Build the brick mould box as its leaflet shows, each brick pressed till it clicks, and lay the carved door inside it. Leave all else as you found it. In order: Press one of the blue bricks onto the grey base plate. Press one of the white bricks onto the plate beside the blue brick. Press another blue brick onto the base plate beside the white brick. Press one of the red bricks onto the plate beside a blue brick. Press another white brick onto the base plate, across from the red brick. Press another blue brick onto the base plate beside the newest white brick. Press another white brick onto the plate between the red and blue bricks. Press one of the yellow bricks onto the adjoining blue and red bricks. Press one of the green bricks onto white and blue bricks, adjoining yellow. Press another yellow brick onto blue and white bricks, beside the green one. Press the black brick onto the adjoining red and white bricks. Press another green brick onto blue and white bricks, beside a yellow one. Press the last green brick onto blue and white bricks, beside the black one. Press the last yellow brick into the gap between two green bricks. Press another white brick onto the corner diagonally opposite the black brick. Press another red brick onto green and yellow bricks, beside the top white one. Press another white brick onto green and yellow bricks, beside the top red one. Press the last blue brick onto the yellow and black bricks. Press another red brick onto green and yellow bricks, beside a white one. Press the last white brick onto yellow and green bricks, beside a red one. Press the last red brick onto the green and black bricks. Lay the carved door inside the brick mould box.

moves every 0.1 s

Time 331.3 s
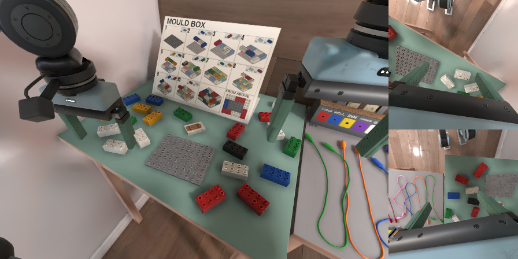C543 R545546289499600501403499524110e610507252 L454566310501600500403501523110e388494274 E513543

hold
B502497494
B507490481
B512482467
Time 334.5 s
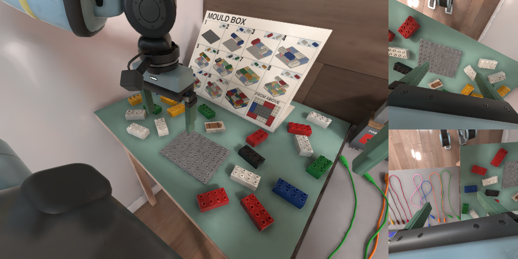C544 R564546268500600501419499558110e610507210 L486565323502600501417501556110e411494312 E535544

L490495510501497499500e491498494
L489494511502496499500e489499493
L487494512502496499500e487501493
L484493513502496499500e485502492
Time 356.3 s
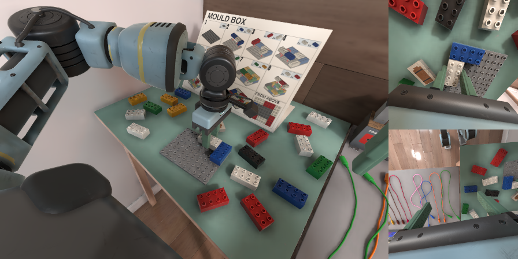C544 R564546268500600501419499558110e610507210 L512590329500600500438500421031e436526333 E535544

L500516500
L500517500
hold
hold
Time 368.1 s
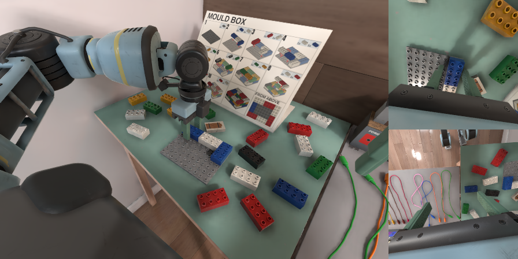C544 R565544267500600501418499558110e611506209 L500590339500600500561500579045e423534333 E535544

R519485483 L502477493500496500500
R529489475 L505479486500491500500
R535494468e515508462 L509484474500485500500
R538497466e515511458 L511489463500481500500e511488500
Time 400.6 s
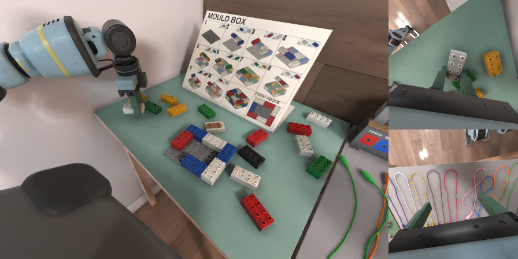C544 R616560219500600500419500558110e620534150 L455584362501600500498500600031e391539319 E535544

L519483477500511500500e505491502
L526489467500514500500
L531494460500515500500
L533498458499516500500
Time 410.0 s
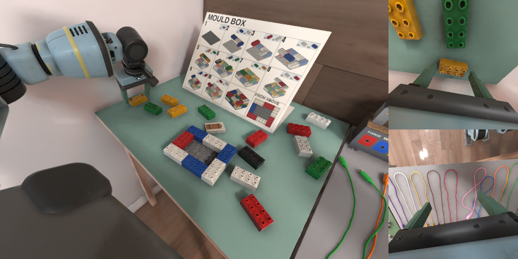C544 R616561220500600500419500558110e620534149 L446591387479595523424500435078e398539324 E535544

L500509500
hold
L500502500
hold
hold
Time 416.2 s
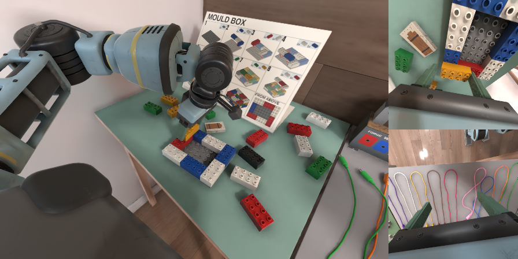C544 R616560219500600500419500558110e620534149 L497587337476595518439500421073e434532334 E535544

L500485500e500488498
L500482500e499483497
hold
hold
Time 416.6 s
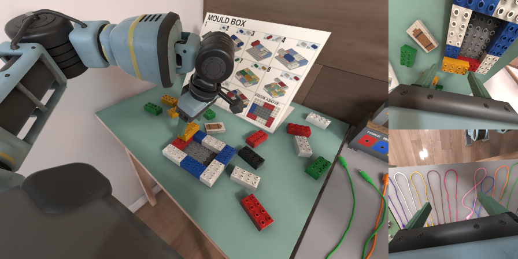C544 R616561220500600500419500558110e620535149 L497582337476595519439500421073e434528334 E535544

hold
hold
L503491504499502499472
L506483511497504498500
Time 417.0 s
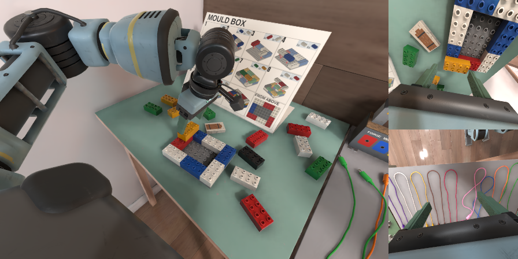C544 R616561220500600500419500558110e620535149 L498580339477596518437500422065e434527333 E535544

L510484521495505496500
L514491530494507495500
L517497537494508495500
L519502540494508495500
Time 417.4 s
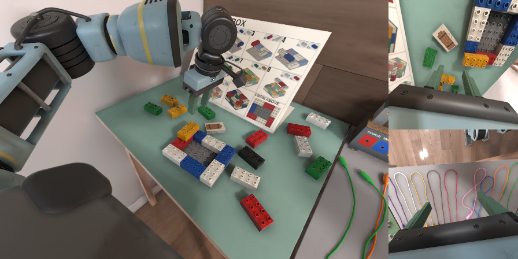C544 R616561220500600500419500558110e620535149 L505576352485598511429497429045e436528334 E535544

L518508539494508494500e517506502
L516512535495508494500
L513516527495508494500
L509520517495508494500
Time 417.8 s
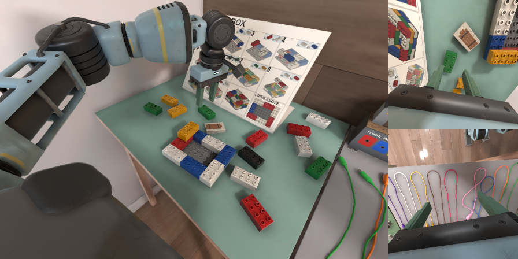C544 R616561220500600500419500558110e620535149 L511582365495600503421498439045e442532334 E535544

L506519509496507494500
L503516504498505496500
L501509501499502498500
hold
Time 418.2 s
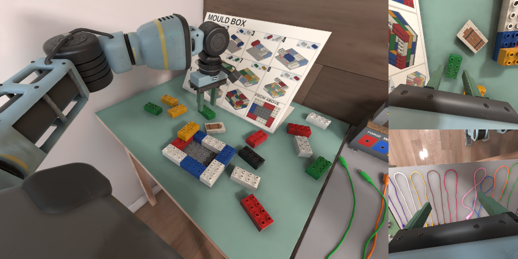C544 R616561220500600500419500558110e620535149 L512587367500600500417500444045e443536335 E535544

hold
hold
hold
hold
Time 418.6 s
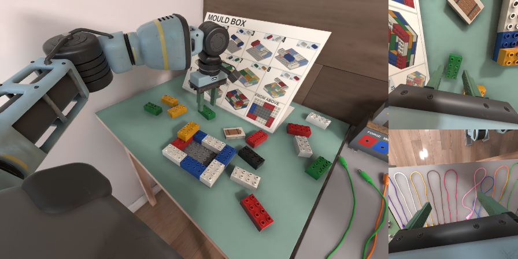C544 R616561220500600500419500558110e620535149 L512587367500600500418500443045e442536335 E535544

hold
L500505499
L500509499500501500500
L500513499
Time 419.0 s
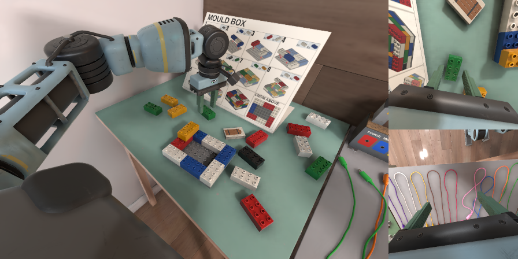C544 R616561220500600500419500558110e620535149 L513590367500600500417500444045e442537335 E535544

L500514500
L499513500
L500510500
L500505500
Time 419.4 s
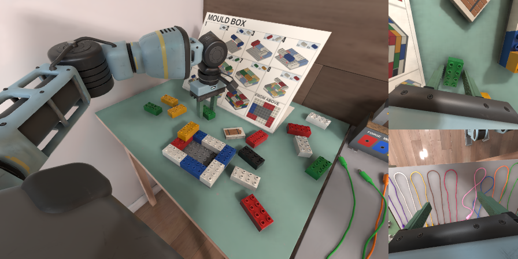C544 R616561220500600500419500558110e620535149 L513595367500600500417500444045e442540335 E535544

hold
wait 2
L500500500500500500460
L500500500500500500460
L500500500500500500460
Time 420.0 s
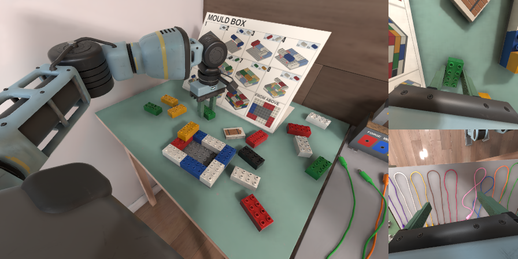C544 R616561220500600500419500558110e620535149 L512595367500600500417500444031e442540335 E535544

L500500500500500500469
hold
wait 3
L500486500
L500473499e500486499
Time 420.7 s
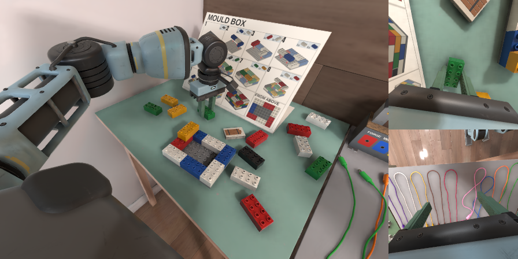C544 R616561220500600500419500558110e620535149 L512593367500600500417500444031e442539335 E535544

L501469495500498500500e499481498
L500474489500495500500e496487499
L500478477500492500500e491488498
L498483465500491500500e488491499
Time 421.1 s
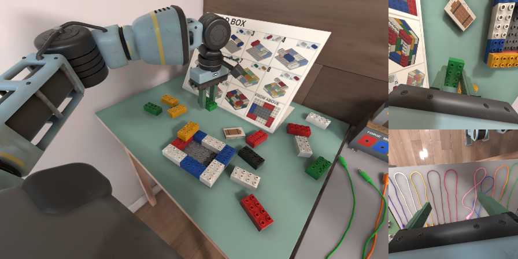C544 R616561220500600500419500558110e620535149 L512581361500600500421500439031e440533335 E535544

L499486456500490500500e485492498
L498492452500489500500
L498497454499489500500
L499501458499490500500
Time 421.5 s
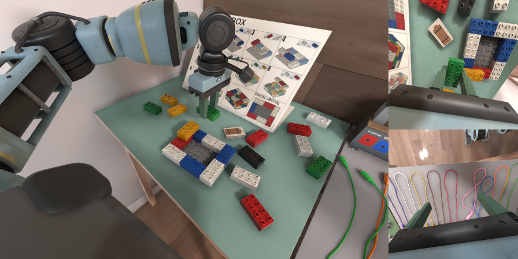C544 R616560219500600500419500558110e620534149 L511577342500600501431501427031e434529334 E535544

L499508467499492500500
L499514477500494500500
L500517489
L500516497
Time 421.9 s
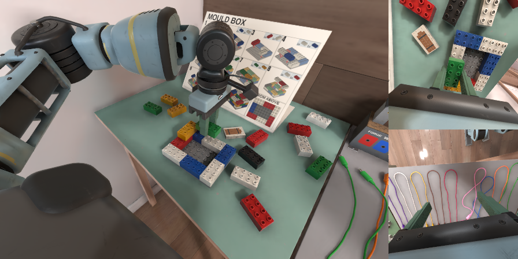C544 R616560219500600500419500558110e620534149 L511582331500600501439501421031e434531334 E535544

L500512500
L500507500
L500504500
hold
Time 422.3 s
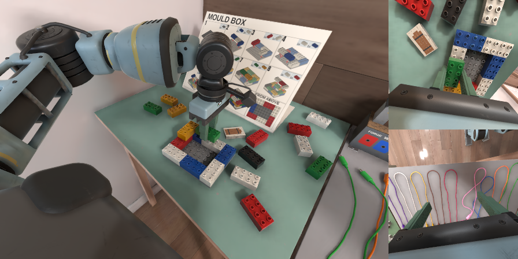C544 R616560219500600500419500558110e620534149 L511585331500600500438500421031e434533334 E535544

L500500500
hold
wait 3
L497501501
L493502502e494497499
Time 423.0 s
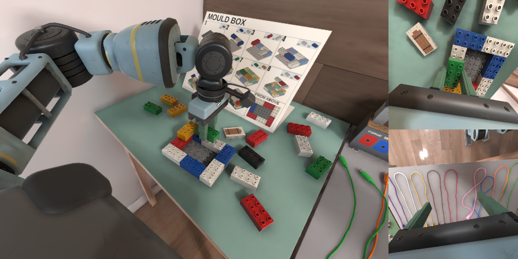C544 R616560219500600500419500558110e620534149 L510586331500600500438500421031e433533334 E535544

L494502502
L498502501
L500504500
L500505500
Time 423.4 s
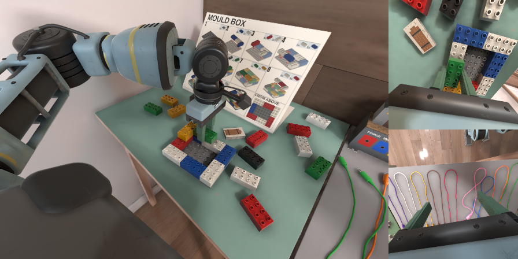C544 R616561220500600500419500558110e620535149 L509588332500600500438500421031e432533334 E535544

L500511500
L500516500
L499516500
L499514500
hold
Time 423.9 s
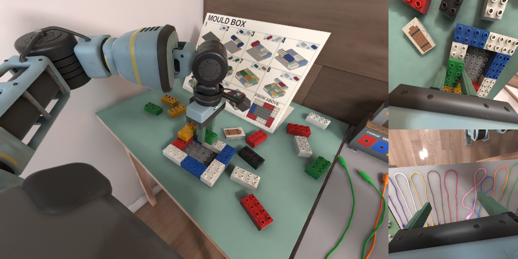C544 R616561220500600500419500558110e620535150 L509589333501600501438501421031e432534335 E535544

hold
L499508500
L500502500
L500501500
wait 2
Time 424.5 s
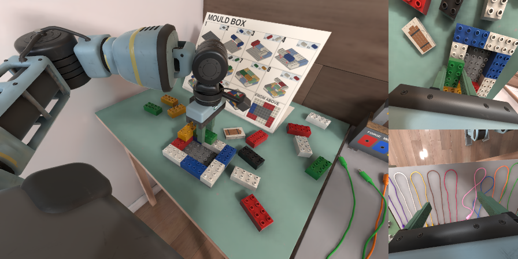C544 R616561220500600500419500558110e620535149 L509589332500600501438501421031e432534335 E535544

hold
L500501500499501500514
hold
hold
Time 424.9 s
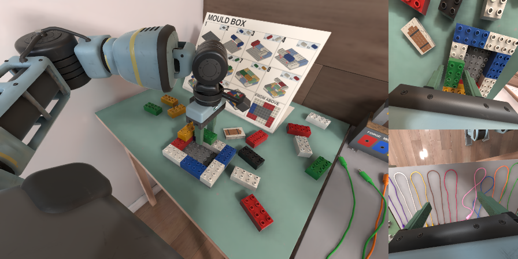C544 R616561220500600500419500558110e620535149 L509589332500600500438500422045e432535334 E535544

hold
L500498500
L500488500
L499477501500501500500
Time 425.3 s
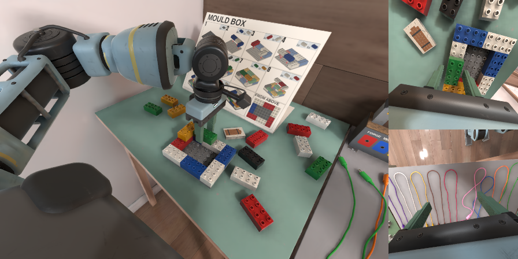C544 R616561220500600500419500558110e620535149 L509585332500600500438500422045e431534334 E535544

L496474505500507500500
L492478511500515500500
L486485517500524500500
L483491523500530500500e487499498
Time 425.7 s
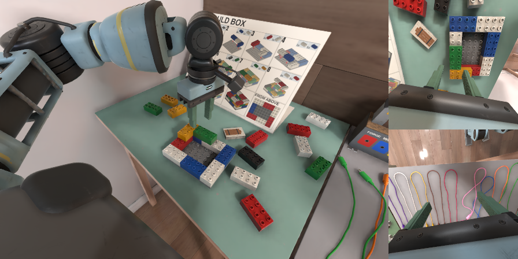C544 R616561220500600500419500558110e620535149 L504577338500600500419500441045e428531334 E535544

L481496525500534501500e484499497
L480498525500535500500
L480500525500534500500
L480500526500534500500
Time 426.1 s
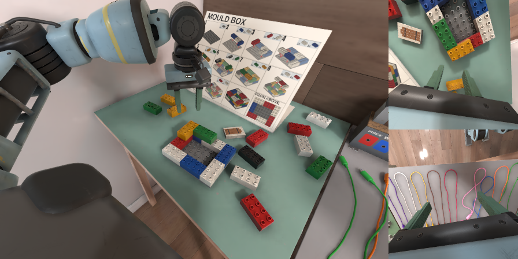C544 R616560219500600500419500558110e620534149 L496575349500600500401500488045e422531332 E535544

L481503525500535501500
L481505524500535501500
L481507524499535500500e491502498
L482508524499535500500
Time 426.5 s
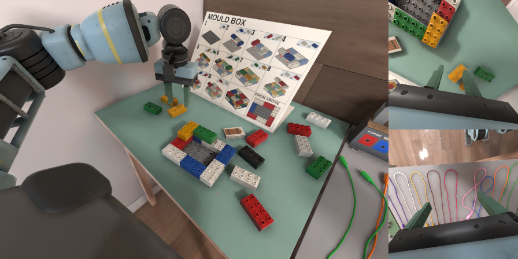C544 R616560220500600500419500558110e620535149 L488578360500600499408500539045e417534332 E535544

L483513522500535500500
L485519518500533500500
L491518512500527500500
L495516506500520500500
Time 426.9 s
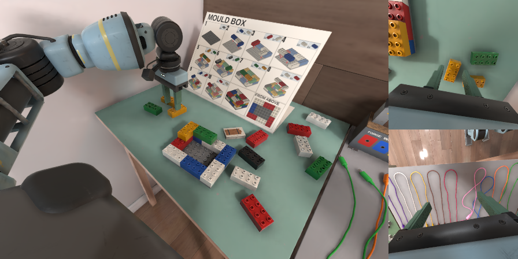C544 R616561219500600500419500558110e620535149 L483585366500600500434500575045e415538331 E535544

L498510502501511500500
hold
hold
L501499500500500500500
hold
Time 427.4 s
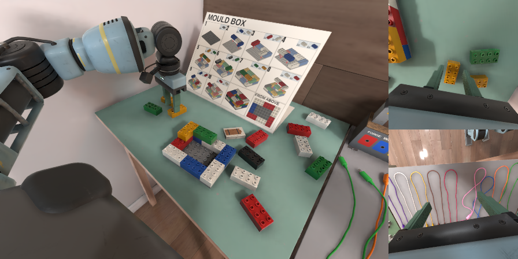C544 R616561220500600500419500558110e620534149 L483587367500600500439500579045e414539331 E535544

L500500500
hold
hold
L500504500
L501509500
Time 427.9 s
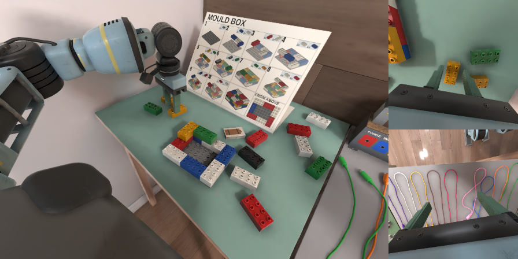C544 R616561220500600500419500558110e620534149 L483588367500600500439500579045e414539331 E535544

L500513500
L500513500
L500512500
L500509500
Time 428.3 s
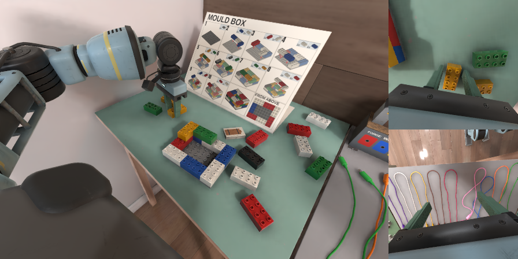C544 R616561220500600500419500558110e620534149 L483593367500600500439500579045e414541331 E535544

L500505500
hold
hold
L500500500500499500460
L500500500500499500460
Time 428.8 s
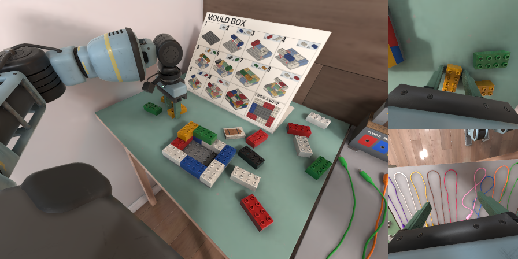C544 R616561220500600500419500558110e620534149 L483594367500600500438500579039e414542331 E535544

L500500500500500500461
hold
hold
hold
L500487500e501491500
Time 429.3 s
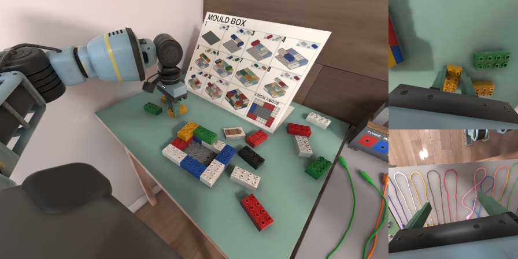C544 R616561220500600500419500558110e620534149 L483594367500600500438500579031e414542331 E535544

L501474499500501500500
L504470496500506500500
L507474491499513500500
L516478482499520500500
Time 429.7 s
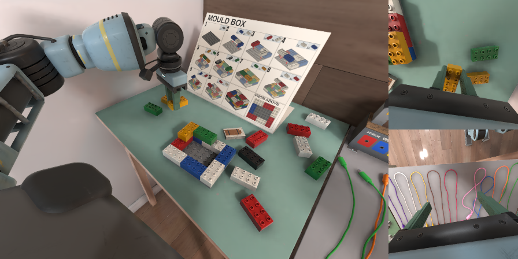C544 R616561220500600500419500558110e620535149 L484583365500600500446500584031e415538332 E535544

L524482474500526500500
L529488467500529500500
L531493464500529500500e518494503
L533497463499529500500e522494504
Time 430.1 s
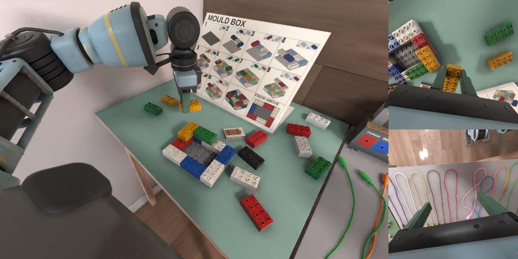C544 R616561220500600500419500558110e620535149 L496578351500600501485499599031e422535333 E535544

L533498463499529500500e524496504
L533499462499530500500e528498504
L532501463500529499500e529499503
L531502464500529499500e529499502
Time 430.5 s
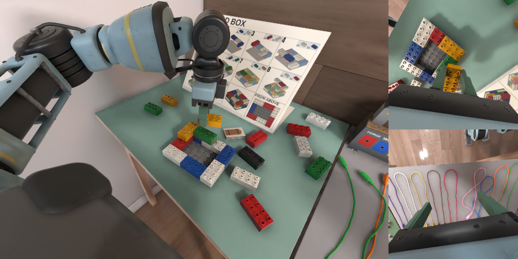C544 R616561220500600500419500558110e620535149 L510577335500600500529500596031e433534334 E535544

L528504468499528500500e528500501
L522508475499523500500e523502501
L515513482500516500500
L508515491500509500500
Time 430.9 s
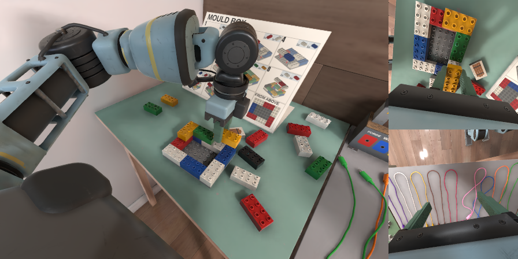C544 R616561219500600500419500558110e620534149 L519580323500600500559500580031e443534335 E535544

L502515498
L500512500
L499508500
hold
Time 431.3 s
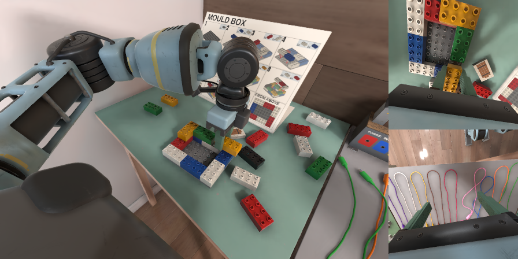C544 R616561220500600500419500558110e620534149 L520585323500600500562500579031e444537335 E535544

hold
hold
hold
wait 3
L497501504
